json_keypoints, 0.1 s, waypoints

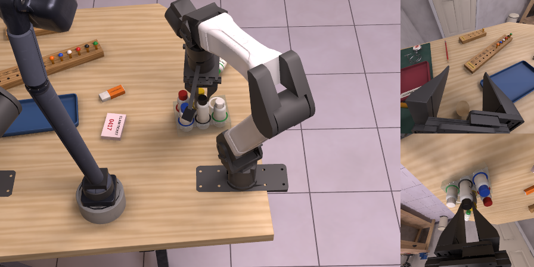R 212 -219 98, 33 -3 -94, 8 100 0, 19. L 266 337 119, 87 -25 -42, -37 -90 -23, 75. Camera -780 -229 1201, 63 1 -78, -1 -100 -2
{"right": {"points": [172.0, -215.1, 211.6, 210.1, -238.3, 98.5, 213.3, -199.1, 98.4]}, "left": {"points": [161.1, 366.1, 170.1, 248.3, 293.8, 108.3, 283.1, 379.4, 130.4]}}

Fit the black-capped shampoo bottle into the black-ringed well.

{"right": {"points": [170.7, -216.0, 203.3, 210.3, -235.9, 90.5, 213.1, -201.6, 90.7]}, "left": {"points": [161.1, 366.1, 170.1, 248.3, 293.8, 108.3, 283.2, 379.3, 130.4]}}
